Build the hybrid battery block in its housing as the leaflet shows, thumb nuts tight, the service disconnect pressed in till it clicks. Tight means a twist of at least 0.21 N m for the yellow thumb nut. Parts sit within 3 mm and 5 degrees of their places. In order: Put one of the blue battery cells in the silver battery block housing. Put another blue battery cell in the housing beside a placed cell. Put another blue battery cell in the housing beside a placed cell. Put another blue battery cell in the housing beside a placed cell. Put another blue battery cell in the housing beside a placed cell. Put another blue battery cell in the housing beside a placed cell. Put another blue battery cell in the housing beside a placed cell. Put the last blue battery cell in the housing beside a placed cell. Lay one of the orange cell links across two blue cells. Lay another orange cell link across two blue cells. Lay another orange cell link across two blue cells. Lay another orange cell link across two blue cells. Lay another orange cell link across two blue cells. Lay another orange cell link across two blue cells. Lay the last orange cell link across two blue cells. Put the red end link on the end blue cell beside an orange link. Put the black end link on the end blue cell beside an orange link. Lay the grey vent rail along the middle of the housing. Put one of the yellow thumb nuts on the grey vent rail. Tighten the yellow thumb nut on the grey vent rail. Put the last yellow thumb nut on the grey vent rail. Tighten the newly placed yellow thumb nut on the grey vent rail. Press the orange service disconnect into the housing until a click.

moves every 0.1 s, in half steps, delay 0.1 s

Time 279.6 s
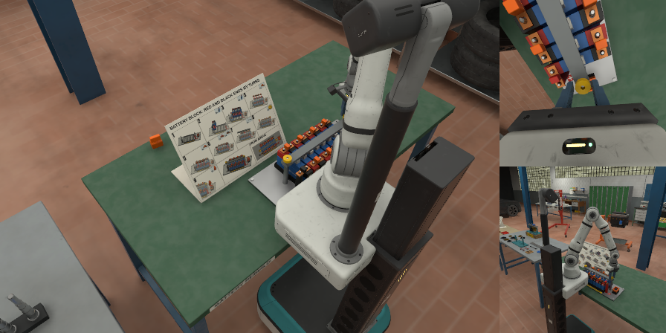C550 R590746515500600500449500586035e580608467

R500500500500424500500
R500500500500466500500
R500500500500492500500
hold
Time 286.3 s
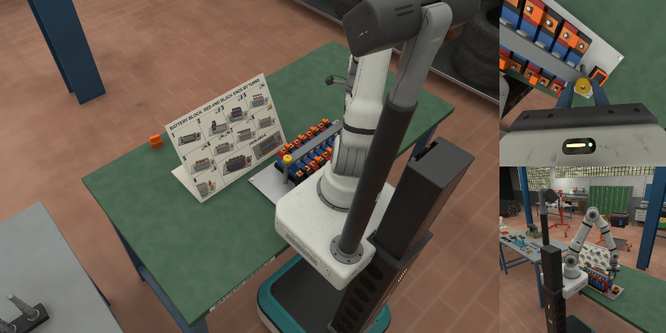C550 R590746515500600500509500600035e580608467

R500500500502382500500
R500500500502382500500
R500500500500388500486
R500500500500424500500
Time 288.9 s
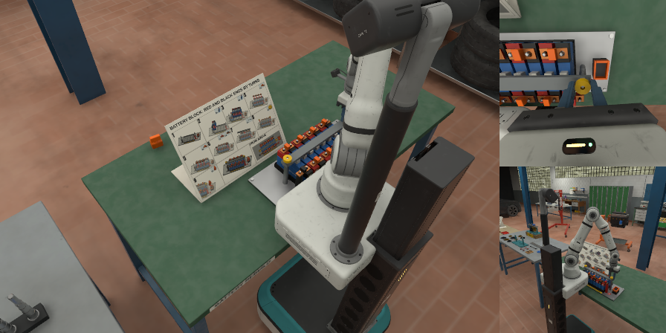C550 R590747515500600500578500562029e580609467

R500498500500628500500
R500498500500628500500
R500498500500628500500
R500498500500628502500
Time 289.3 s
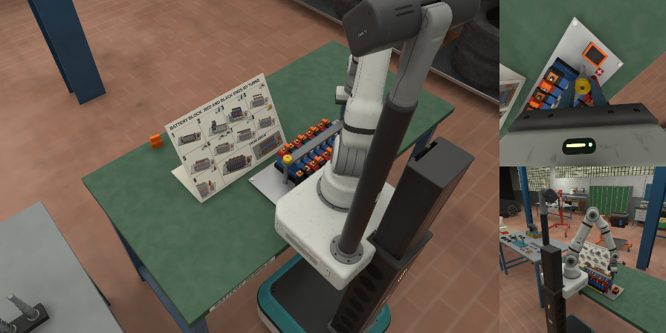C550 R590747515501600500598499478029e580609467

R500498500500630502500
R500498500500630500500
R500498500500628500500
R500498500500628500500
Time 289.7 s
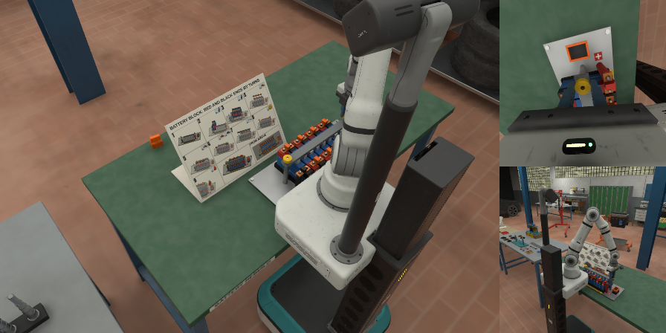C550 R590747515500600500544500410029e580609467

R500498500500628500500
R500498500500630500500
R500498500500628500500
R500498500500628500500
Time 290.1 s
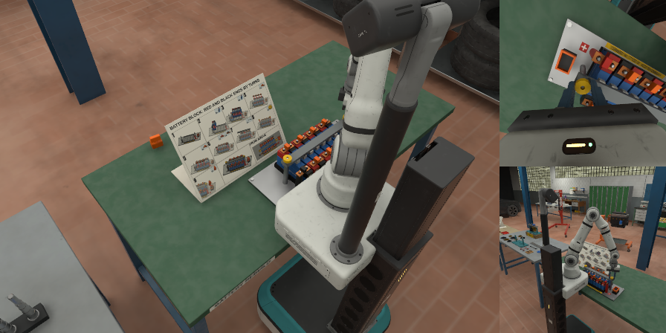C550 R590747515500600500458500409029e580609467

R500498500500628500500
R500498500500622500514
R500498500500582500506
R500498500500538500500
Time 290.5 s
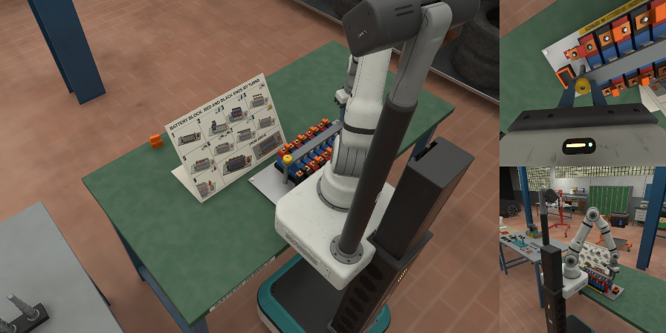C550 R590747515500600500403500474029e580609468

hold
hold
hold
hold
hold
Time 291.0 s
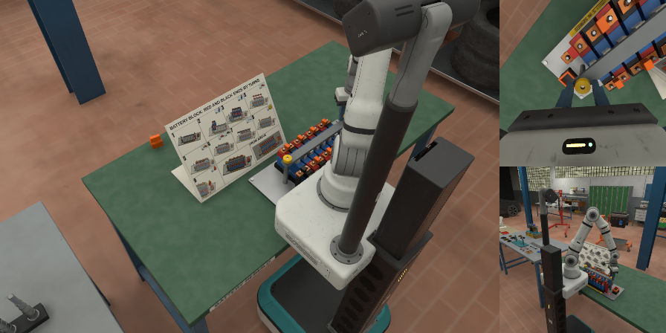C550 R590747515500600500400500491035e580609467

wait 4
R500500500500462500500
R500500500500424500500
R500500500500394500500
R500500500500380500500
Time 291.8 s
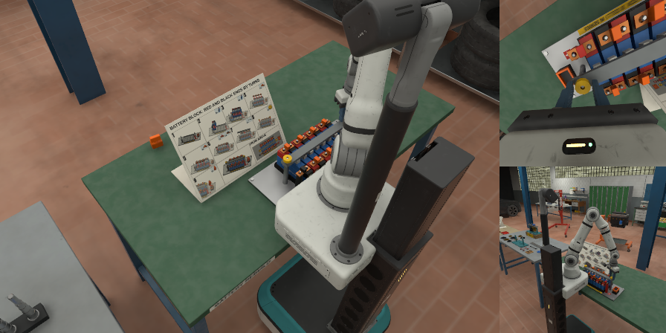C550 R590747515500600500409500459035e580609467

R500500500500372500500
R500500500500372500500
R500500500500372500500
R500500500500372500500
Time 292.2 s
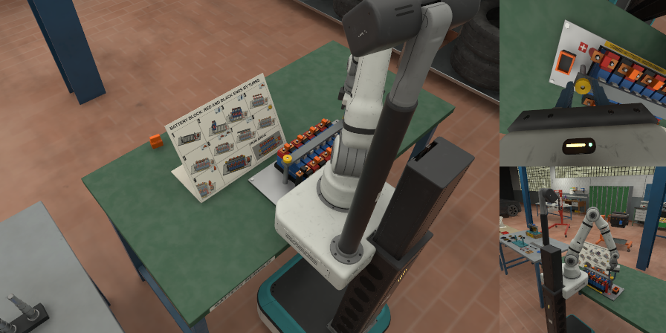C550 R590747515500600500473500404035e580609467

R500500500500372500500
R500500498500372500500
R500500498500372500500
R500500500500372500500
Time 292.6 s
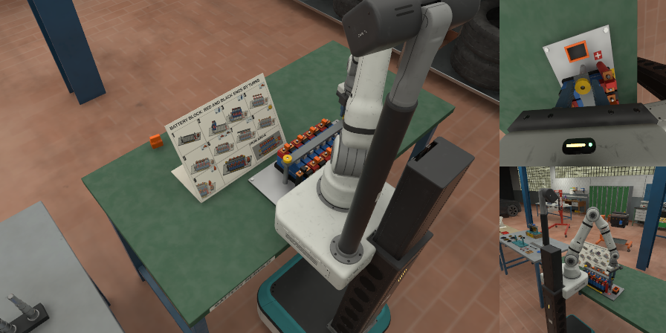C550 R590747515500600500558500419035e580609467

R500500500500372500500
R500500500500372500500
R500498500500372500500
R500498500500372498500
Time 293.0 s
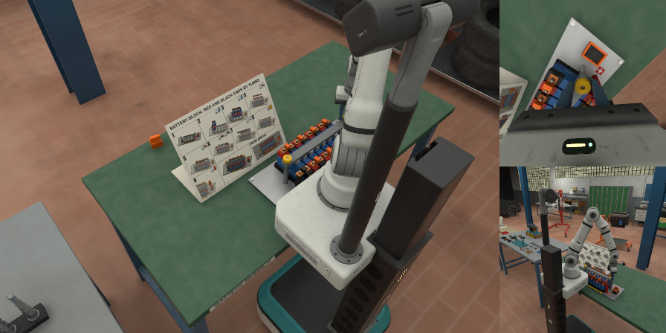C550 R590747515500600500600500494035e580609467

R500500500500372498500
R500500500500370500500
R502500500500372500500
R502500500500372500500
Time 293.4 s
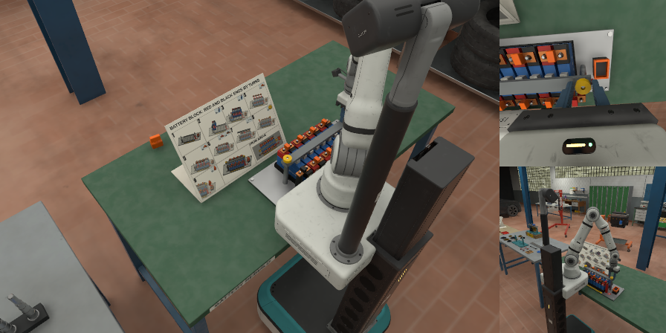C550 R590747515500600500567500574035e580609467

R500500500500372500500
R498500500500372500500
R500500500500372500500
R500500500502372500500
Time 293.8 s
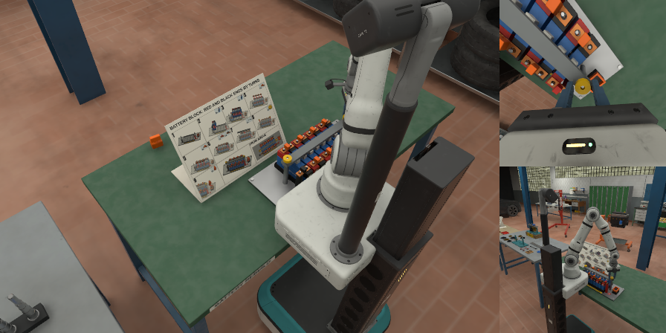C550 R590747515500600500485500599035e580609467

R500498500502372500500
R500498500500378500486
R500500500500418498500
R500500500500462500500
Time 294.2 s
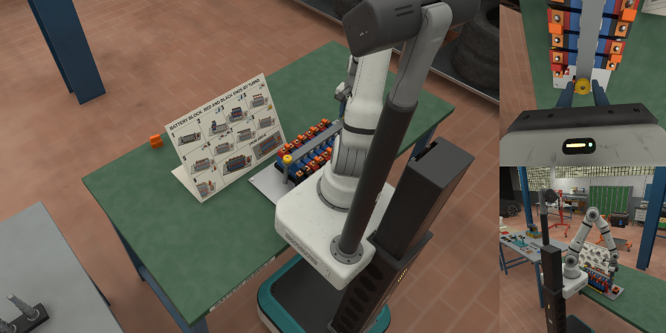C550 R590747515500600500416500554030e580609467

hold
hold
hold
R500500500500502500490
hold
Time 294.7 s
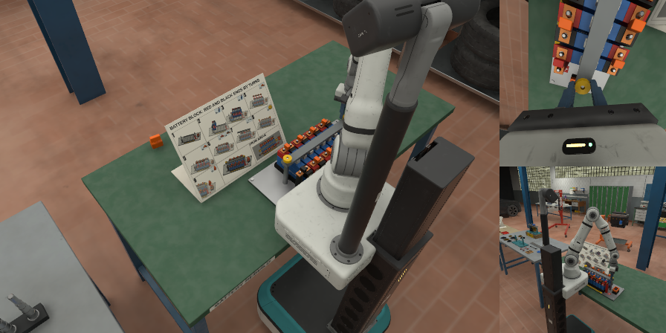C550 R590747515500600500412500547029e580609467

hold
R500500500500536500500
R500500500500576500500
R500500500500608500500
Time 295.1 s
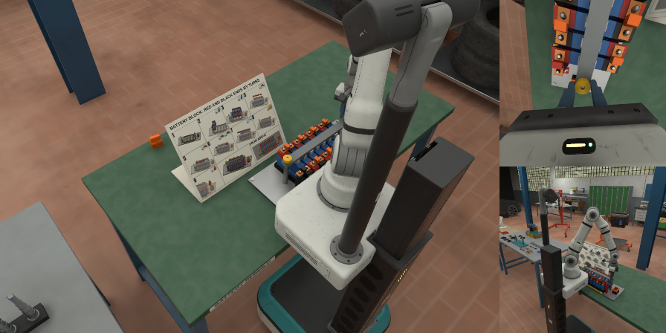C550 R590747515500600500420500560029e580609467

R500500500500620500500
R500500500500626500500
R500500500500628500500
R500500500500628500500
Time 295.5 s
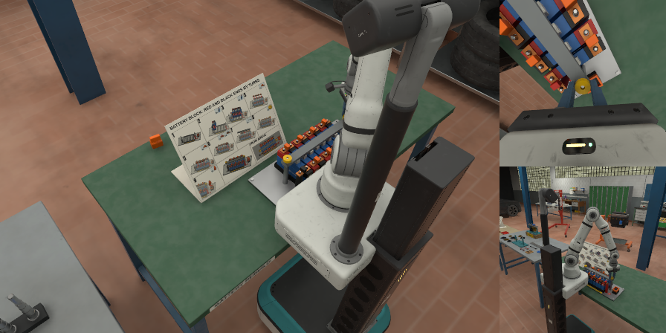C550 R590747515500600500490500600029e580609467

R500500500500628500500
R500500500500628500500
R500500500500628500500
R500500500500628500500
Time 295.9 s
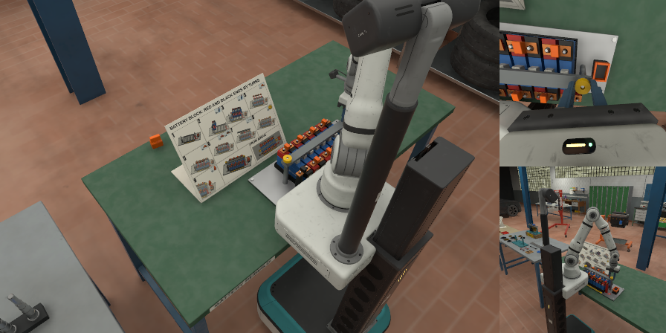C550 R590747515500600500571500570029e580609467

R500500500502628500500
R500500500502628500500
R500502500500628500500
R500502500500628502500
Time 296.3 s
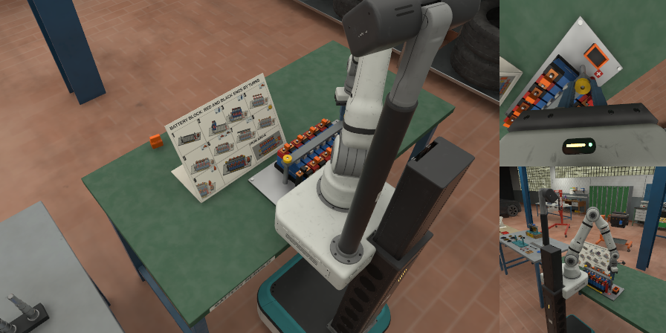C550 R590747515501600500599499489029e580609467

R500502500500630502500
R500502500500630502500
R500500500500628500500
R500502500500628500500
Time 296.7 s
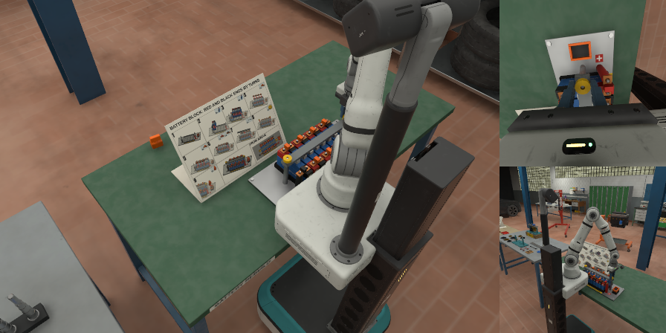C550 R590747515500600500553500416029e580609468

R500502500500628500500
R500502500500628500500
R500502500500628500500
R500502500502628500500
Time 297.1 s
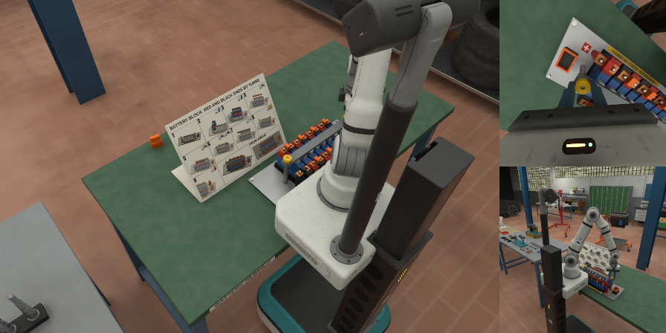C550 R590747515500600500468500405029e580609468

R500502500502628500500
R500502500500628500500
R500502500500620500515
R500500500500582500506
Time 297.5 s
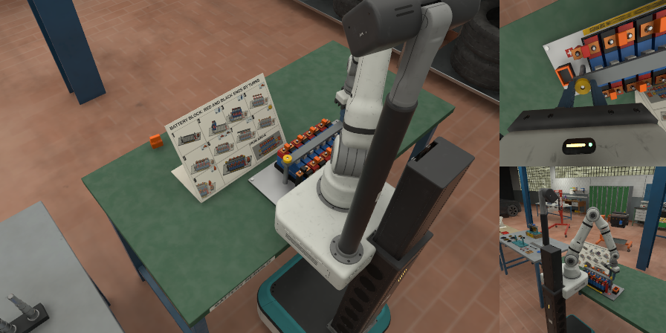C550 R590747515500600500406500465029e580609468

R500500500500538500500
hold
hold
hold
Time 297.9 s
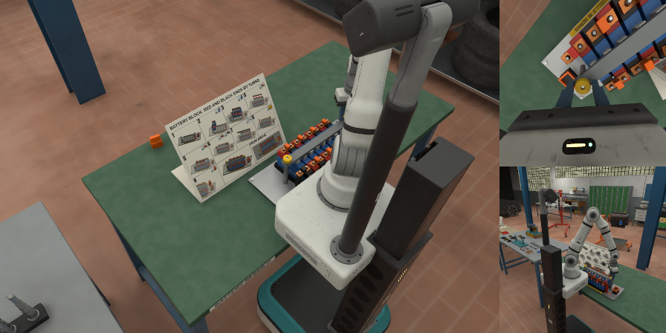C550 R590747515500600500400500491035e580609468

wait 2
R500500500502466500500
R500500500500428500500
R500500500500400500500
R500500500500388500500
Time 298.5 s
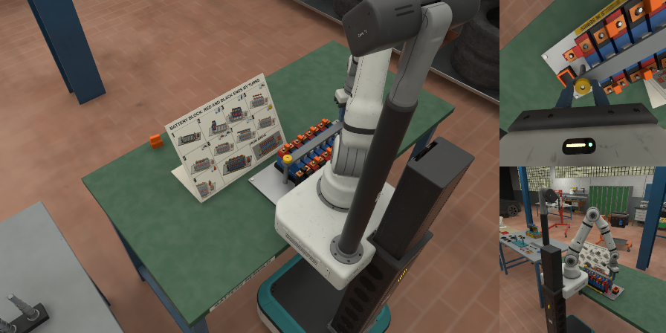C550 R590747515500600500405501468035e580609468

R500500500500382500500
R500500500500380500500
R500500500500380500500
R500500500500380500500
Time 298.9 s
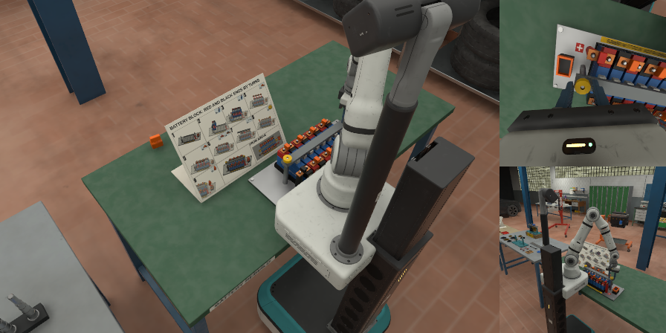C550 R590747515500600500457501410035e580609468

R500500500500380500500
R500500500500380500500
R500500500500380500500
R500500500500380500500
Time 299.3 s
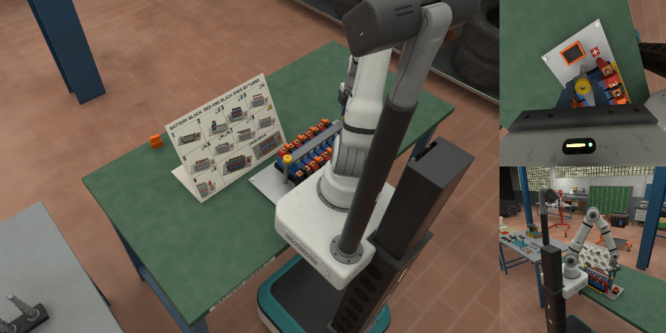C550 R590747515500600500538500407035e580609468

R500500500500380498500
R500500500500380498500
R500500500500380500500
R500498500500380500500
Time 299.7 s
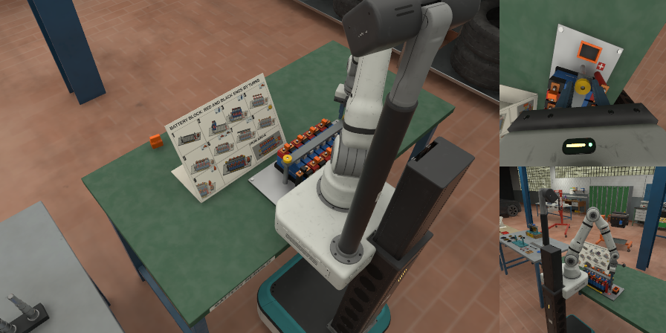C550 R590747515501600500594500466035e580609468

R502498500500380500500
R500500500500380500500
R500500500500380500500
R500500500500380500500
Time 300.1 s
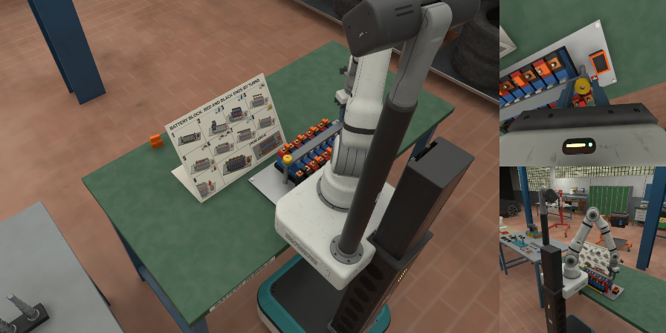C550 R590747515500600500589500546035e580609468

R500500500500380498500
R500500500500386498482
R500500500500424500500
R500500500500466500500
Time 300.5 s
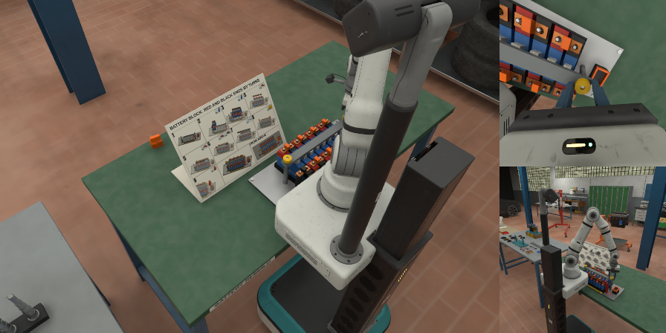C550 R590747515501600500518500598032e580609468

R500500500502492500500
hold
hold
hold
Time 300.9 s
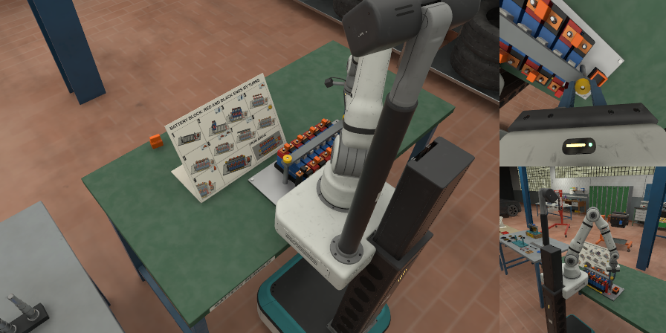C550 R590747515501600500511500599028e580609468

hold
R500500500500534500500
R500500500500568502500
R500500500500596502500
R500500500500606500500
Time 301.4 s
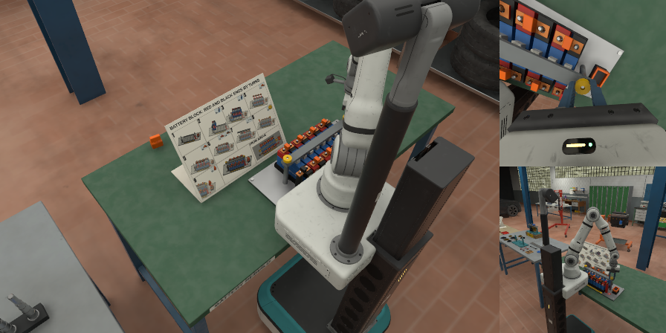C550 R590747515500600500540500592028e580609468

R500500500500612500500
R500500500500614500500
R500500500500616500500
R500500500500616500500
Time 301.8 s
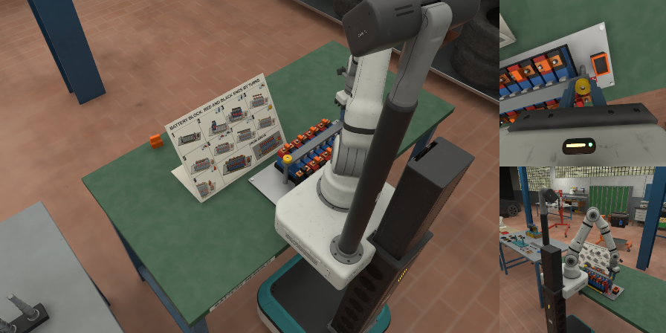C550 R590747515500600500593500537028e580609468

R500500500500614500500
R500500500500614500500
R500500500500614500500
R500500500500614500500
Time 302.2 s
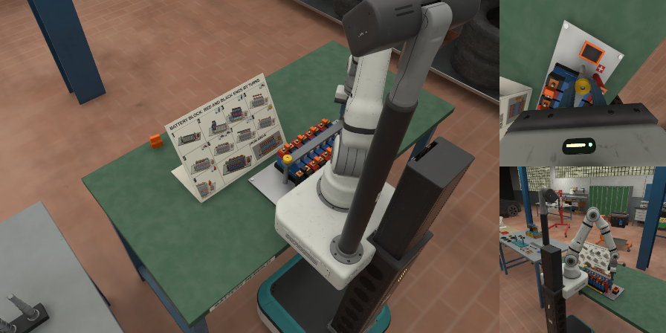C550 R590747515500600500591500460028e580609468

R500500500500614500500
R500500500500616500500
R500500500500616500500
R500500500502616500500
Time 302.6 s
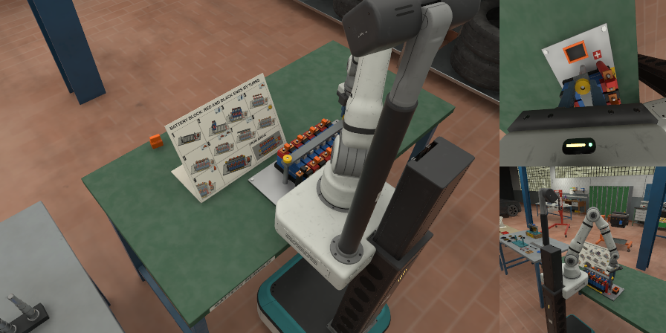C550 R590747515500600500535500406028e580609468

R500500500502614500500
R500500500500606500500
R500500500500570502500
hold
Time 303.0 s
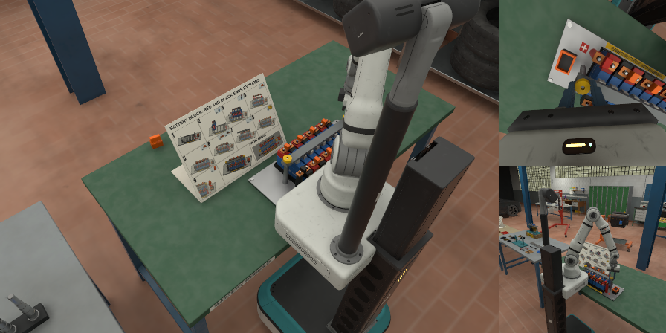C550 R590747515501600500462500408027e580609468

R500500500500506500500
hold
hold
hold
R500500500500548500500
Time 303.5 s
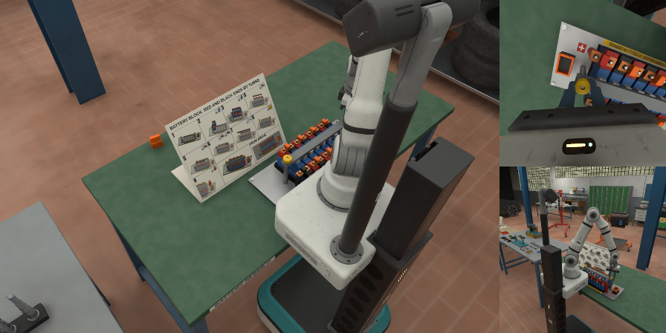C550 R590747515501600500456500410027e580609468

R500500500500586500500
R500500500500574500500
hold
hold
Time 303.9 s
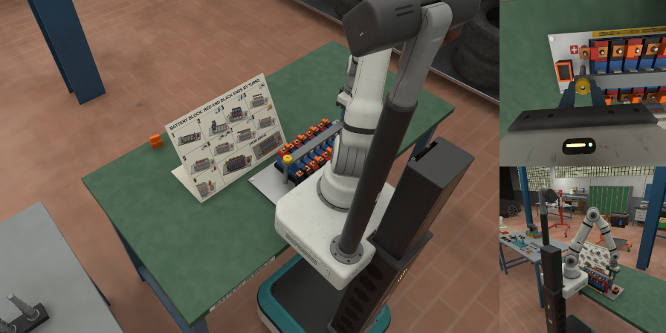C550 R590747515500600500424500435027e580609468

hold
R500500500502502500514
R500500500502502500511
hold
R500500500500502500500
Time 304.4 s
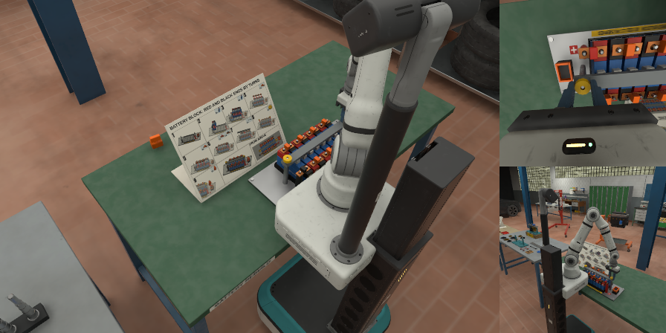C550 R590747515500600500424501435034e580609468

hold
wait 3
R500484500
R498468500
R493456505500496500500
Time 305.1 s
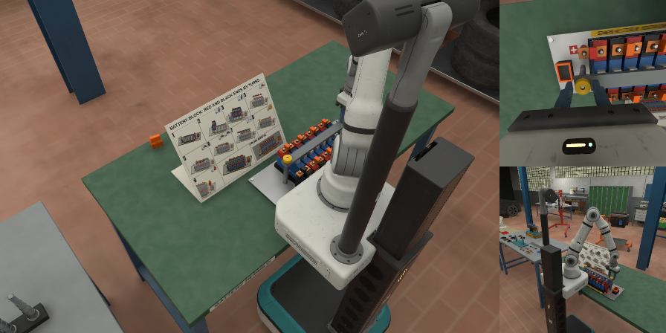C550 R590747515500600500423500436038e580609467

R481456516500490500500
R459468539500480500500
R434484558500468500491
R411498577500460500500
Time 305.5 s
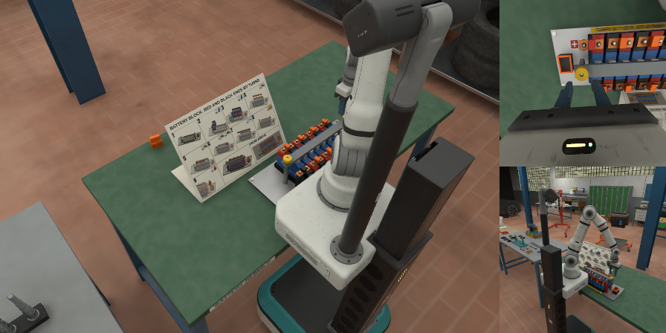C550 R586738518501600501428501431038e577606462

R397504588500454500500
R390510593500452502500
R387512596500454502500
R385514598500456502500
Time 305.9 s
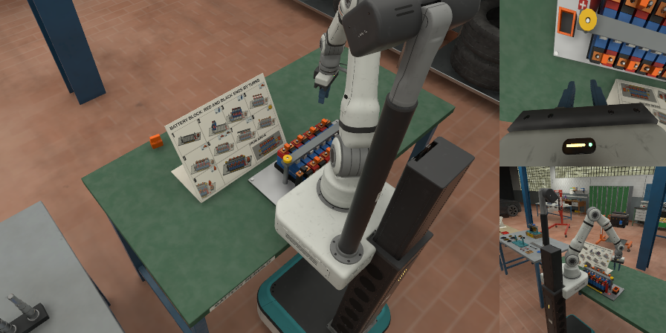C550 R567738535501600500452501413029e570611473

R383516599500456502500
R382518593500458502500
R378520586500460502500
R372520573500464502500
